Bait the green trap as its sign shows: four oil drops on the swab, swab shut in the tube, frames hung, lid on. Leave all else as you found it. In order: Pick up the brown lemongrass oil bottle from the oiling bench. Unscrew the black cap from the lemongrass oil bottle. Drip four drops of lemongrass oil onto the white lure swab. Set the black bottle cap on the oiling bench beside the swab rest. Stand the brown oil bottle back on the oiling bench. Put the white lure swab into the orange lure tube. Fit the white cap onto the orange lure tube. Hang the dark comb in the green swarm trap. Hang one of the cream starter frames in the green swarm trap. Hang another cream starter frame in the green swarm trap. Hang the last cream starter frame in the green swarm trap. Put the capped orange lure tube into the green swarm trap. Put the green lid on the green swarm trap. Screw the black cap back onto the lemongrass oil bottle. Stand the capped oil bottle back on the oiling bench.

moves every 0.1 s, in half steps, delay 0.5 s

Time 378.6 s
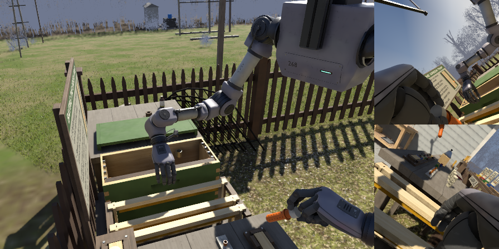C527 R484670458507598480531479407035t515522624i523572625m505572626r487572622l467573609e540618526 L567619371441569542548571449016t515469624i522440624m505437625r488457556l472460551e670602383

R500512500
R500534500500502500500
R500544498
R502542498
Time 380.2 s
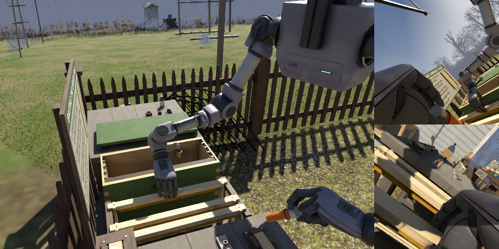C527 R484682458506598480531479407026t515524625i522564626m505565626r488566621l468564609e540618522 L567619371441569542548572449016t514469624i522440624m505436625r488457556l472460551e670602383

R498444500
R498412500
R498396500
R500388500
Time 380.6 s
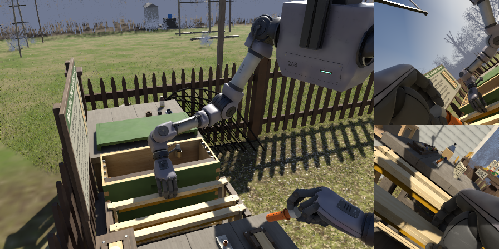C527 R484682458506598480531479407021t515529624i522565625m505565625r488566622l469561609e540618522 L567619371441569542548572449016t514469624i522440624m505436625r488457556l472460551e670602383

R500390500
R500390498
R498394500 Lt507465484m500517492
R498390498
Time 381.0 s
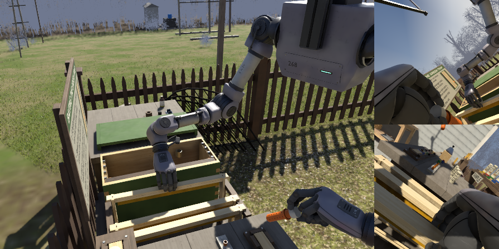C527 R484668458506598480531479407021t515529624i522565625m505565625r488565621l469560609e541618527 L567619371441569542548572449016t514469624i522440624m505436625r488457556l472460551e670602383

R498390500
R498394502
R493400519
R481418549
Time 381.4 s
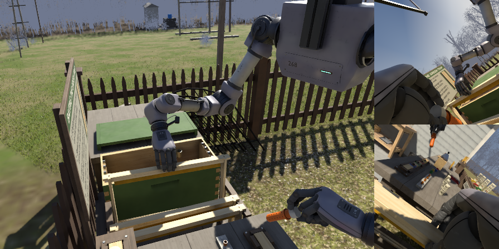C527 R484645458506598480531479407021t515529624i522565625m505565625r488565621l469560609e537616531 L567619371441569542548572449016t514469624i522440624m505436625r488457556l472460551e670602383

R474450579
R469478596
R466498602
R466502604
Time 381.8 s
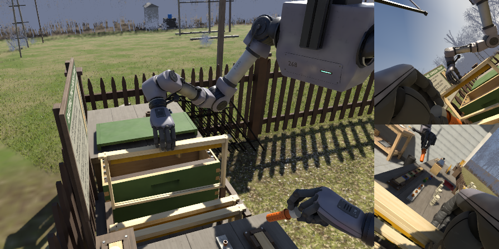C527 R484621458506598480531479407021t515529624i522565625m505565625r488565621l469560609e528610535 L567619371441569542548572449016t515469624i522440624m505437625r488457556l472460551e670602383

R463502605
R464502603
R472500578
R487500540
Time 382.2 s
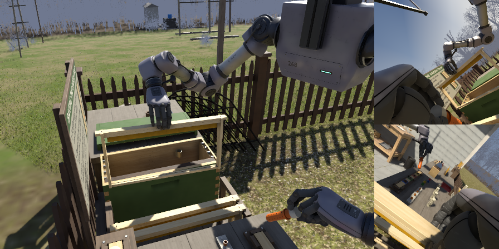C527 R478612478506598480531479407021t515529624i522565625m505565625r488565621l469560609e521596560 L567619371441569542548572449016t515469624i522440624m505437625r488457556l472460551e670602383

hold
hold
R500498498
hold
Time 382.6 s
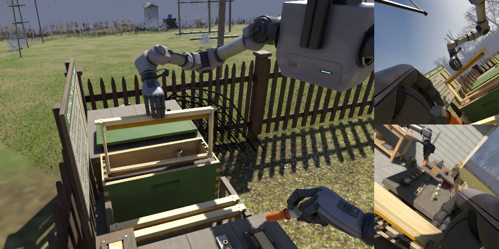C527 R471613498506598480531479407021t515529624i522565625m505565625r488565621l469560609e520577580 L567619371441569542548572449016t515469624i522440624m505437625r488457556l472460551e670602383

hold
R502500500
hold
hold
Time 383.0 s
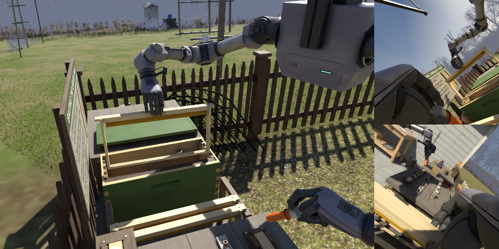C527 R470613500506598480531479407021t515529624i522565625m505565625r488565621l469560609e520576581 L567619371441569542548572449016t515469624i522440624m505437625r488457556l472460551e670602383

hold
R498516498506494501500
R497534495510490502500 Lt504465484i499519491m500516493
R499552494
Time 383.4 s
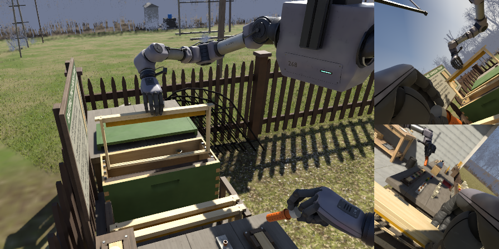C527 R471613500506598480531479407021t515529624i522565625m505565625r488565621l469560609e520575581 L567619371441569542548572449016t515469624i522440624m505437625r488457556l472460551e670602383

R500568498502498502500
R500580502
R500590500
R500596498
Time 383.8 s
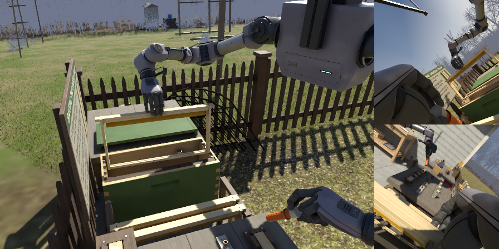C527 R470616500507598483533482408021t515529624i522565625m505565625r488565621l469560609e520582576 L567619371441569542548572449016t515469624i522440624m505437625r488457556l472460551e670602383

R500594498
R500592498
R500590498
R500584498
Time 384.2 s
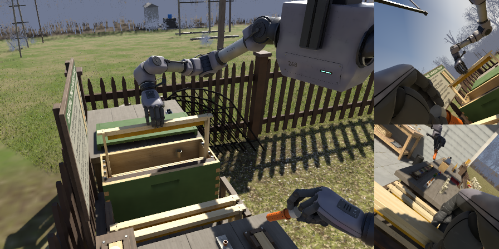C527 R470631500506599485535483408021t515529624i522565625m505565625r488565621l469560609e524592570 L567619371441569542548572449016t514469624i522440624m505436625r488457556l472460551e670602383

R501572496
R501564496
R501556496
R500532498t503537483m500489496
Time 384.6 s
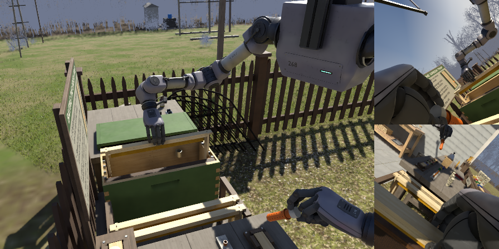C527 R470652499506599484535483408021t515529624i522565625m505565625r488565621l469560609e529602561 L567619371441569542548571449016t514469624i522440624m505436625r488457556l472460551e670602383

hold
R498498502
hold
R500500500
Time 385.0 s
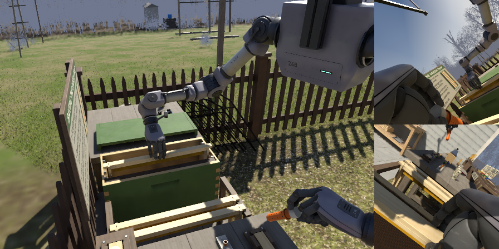C527 R471668498506599484535483408021t515529624i522565625m505565625r488565621l469560609e530607552 L567619371441569542548571449016t514469624i522440624m505436625r488457556l472460551e670602383

hold
R500502500
R500504500502504500500 Lt507465484i499519492m500517492
R502510500
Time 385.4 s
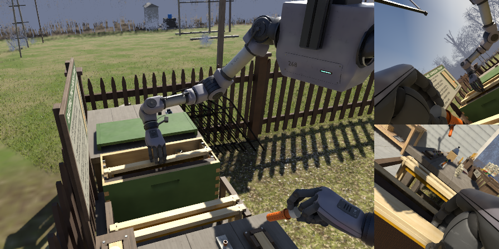C527 R471671498506599485535484408021t514529624i522565625m505565625r488566621l469560609e530608552 L567619371441569542548572449016t514469624i522440624m505436625r488457556l472460551e670602383

R502516500
R500516500
R498512498t505536484
R500516500t502519494i499490497m500494498r500497499
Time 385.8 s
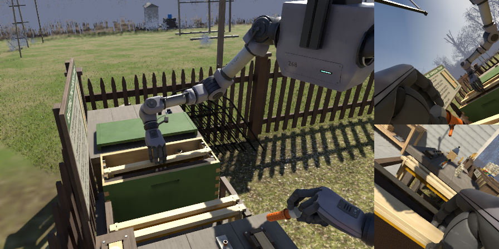C527 R471671498506599485535484408021t514529624i522565625m505565626r488566621l469560609e530608552 L567619371441569542548572449016t514469624i522440624m505436625r488457556l472460551e670602383

R502516500t499500500i500500501m500499500r500500501
R502516500t500499500i500501500m500501500r500501500l500501500
hold
Rt500501500i500501500m500501500r500501499l500502500
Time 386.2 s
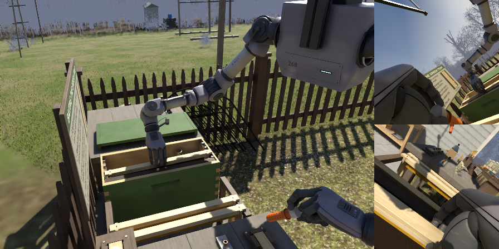C527 R471674498505599485534484407021t514529624i522565625m505565626r488566621l469560609e530609550 L567619371441569542548572449016t516469624i522440624m505437625r488457556l472460551e670602383

Rt500501500i500501500m500502500r500501500
R502490498t500499499i500503499m500505500r500503500l499503500 Lt504465484
R502462498i500502500
R504444490i500502500
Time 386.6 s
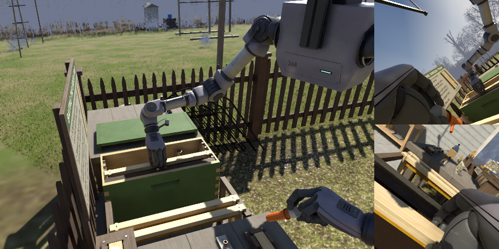C527 R471675498505599485534484407026t514525624i522566626m505566626r487567622l469561609e531609550 L567619371441569542548572449016t516469624i522440624m505437625r488457556l472460551e670602383

R508442475500502498500m500500501r500500501l499503500
R517458448498502498500t501500501m500499500r500499500l499506500
R526478421
R531492404496500499500t501500501i500501500m500500499r500500499l499504500
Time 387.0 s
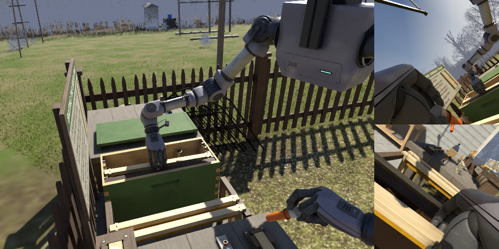C527 R471674498505599485534484407029t514524624i522568625m505568625r487569621l468564609e531608551 L567619371441569542548572449016t516469624i522440624m505437625r488457556l472460551e670602383

R534498400m500501500r500501500
R534498400498502500500t500499500i500501500m500502500r500502500l500501500
R534498400498502500500i500501500l500501500
R534498398i500501500l500501500
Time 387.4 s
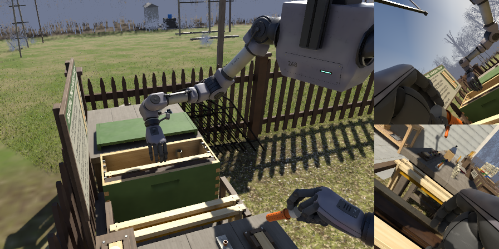C527 R474664490506599485533484407031t514524624i522569626m505569626r487570622l467568609e533610550 L567619371441569542548572449016t515469624i522440624m505437625r488457556l472460551e670602383

R532496400496500499500i500501500m500501500r500501500l500501500
R531500402t501499500i500502500m500501500r500501500l500502500
R531506406498502500500m500501500
R529520414498502500500i500501500
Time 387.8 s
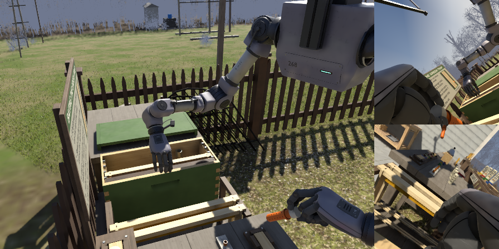C527 R480663469506598483532482407032t515523625i523570626m505570625r487571621l467571609e538617534 L567619371441569542548572449016t515469624i522440624m505437625r488457556l472460551e670602383

R525540425t500499500
R519540449
R510522477
hold
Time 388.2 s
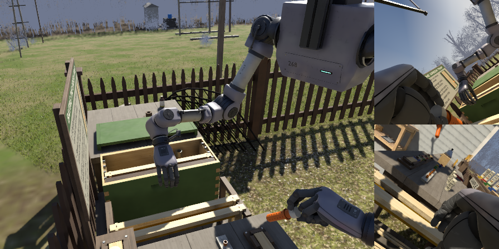C527 R487663447507598481532480407034t515522624i523572626m505572625r487572621l467573609e544619515 L567619371441569542548572449016t515469624i522440624m505437625r488457556l472460551e670602383

hold
hold
hold
hold
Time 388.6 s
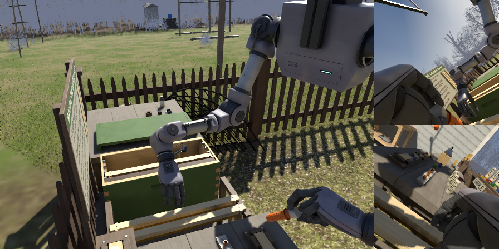C527 R492670433507598481531479407036t515522625i523572626m505572625r487572621l466573609e546618505 L567619371441569542548571449016t515469624i522440624m505437625r488457556l472460551e670602383

R498500502
hold
hold
hold
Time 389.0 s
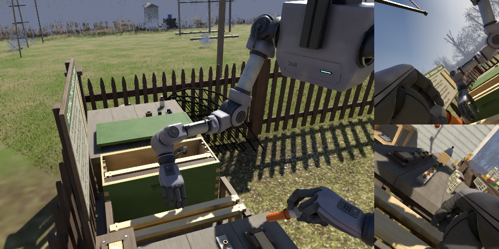C527 R492670433507598481531479407036t515521625i523572626m505572625r487572621l466573609e547618505 L567619371441569542548572449016t515469624i522440624m505437625r488457556l472460551e670602383

hold
hold
R502522500
R504542499
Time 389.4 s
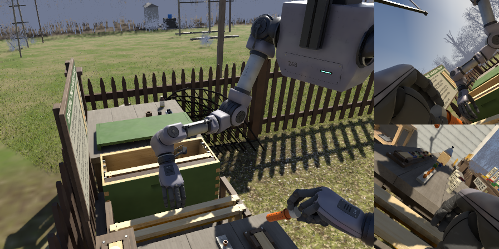C527 R492670433507598481531479407036t515521625i523572626m505572625r487572621l466573609e546618505 L567619371441569542548572449016t515469624i522440624m505437625r488457556l472460551e670602383

R505546497
R502538498t500502500i500498500m500498500r500499500l500499500
R500530500t500506500i499494500m500495500r500496500l501495500
R500524500
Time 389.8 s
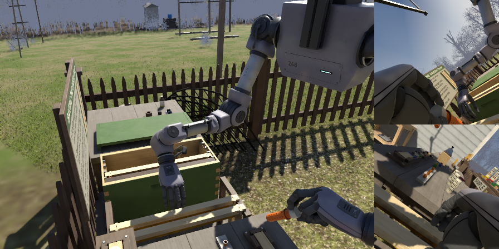C527 R492670433507598481531479407036t515521625i523572626m505572625r487572621l466573609e546617505 L567619371441569542548572449016t515469624i522440624m505437625r488457556l472460551e670602383

R500514500t500505500i499494500m500495500r500496500l501495500
Rt500505500i499494500m500495500r500496500l501495500
Rt500499500i500499500m500495500r500496500l501495500
Rt501514496i499492497m500497498r501493500l501494500
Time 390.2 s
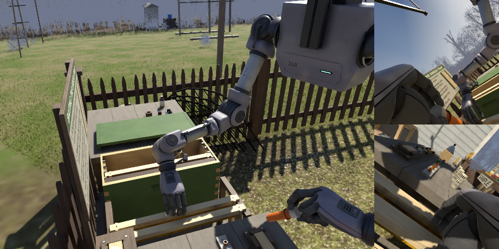C527 R493680433507598481531479407034t515522625i523571626m505571625r487572621l467573609e545617503 L567619371441569542548572449016t515469624i522440624m505437625r488457556l472460551e670602383

Rt503529490i499485495m500494497r500497499
Rt504540482i498480493m500492496r500496499
Rr500494498
R500496500i498479492m500489496r500494498l500499500
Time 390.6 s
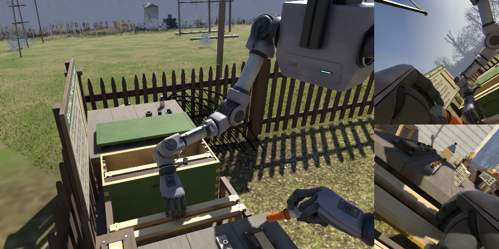C527 R493682433507598480531479407025t515526625i522566626m505566626r487567622l468566609e545616503 L567619371441569542548572449016t515469624i522440624m505437625r488457556l472460551e670602383

R500480498i498478492
R498460498
R498428498
R498400500 Lt504466484i499519492
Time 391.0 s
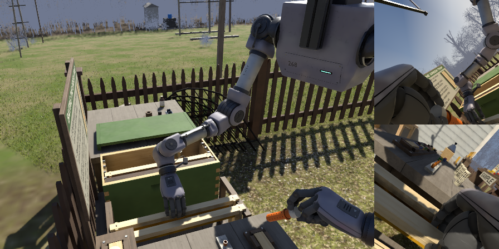C527 R492682433507598481531480407021t515529624i522565626m505566625r487566622l469561609e545616503 L567619371441569542548572449016t515469624i522440624m505437625r488457556l472460551e670602383

R500388500
R500390500
R500390500
R498388500
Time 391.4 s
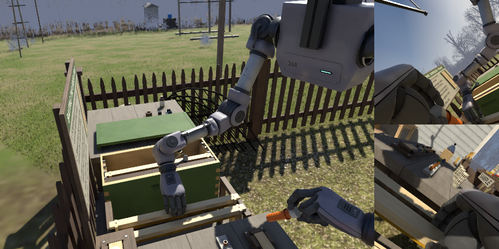C527 R493676433507598481531480407021t515529624i522565626m505566625r488566622l469561609e546617504 L567619371441569542548572449016t515469624i522440624m505437625r488457556l472460551e670602383

R498390500
R498390500
R498390500
R497392508
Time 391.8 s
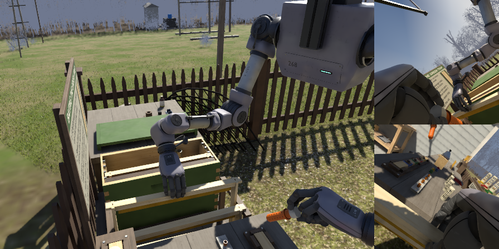C527 R493653433506598481531480407021t515529624i522565626m505566625r488566622l469561609e547618505 L567619371441569542548572449016t514469624i522440624m505437625r488457556l472460551e670602383

R486412536
R476438567
R468468590
R466492600
